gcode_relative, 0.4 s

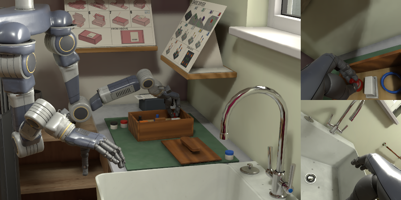R 384 -327 991, 34 -1 -94, 94 1 34, 96, tips 15 -12 123, 21 106 124, 4 106 125, -13 107 122, -28 104 102. L 503 467 918, 14 15 -98, -63 -75 -21, 3, tips 15 -37 124, 24 -53 126, 6 -56 125, -10 -42 56, -22 -42 51. Base. Camera 721 -1601 1557, -15 95 -27, 99 16 1

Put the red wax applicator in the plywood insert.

T2 G91 G1 X0.1 Y-0.5 Z-1.2 A0.0 B0.0 C0.0 S8.7
T2 M100 (thumb) -1.1 14.7 3.9
T2 M100 (index) 2.1 -9.6 2.7
T2 M100 (middle) 0.5 -9.2 3.0
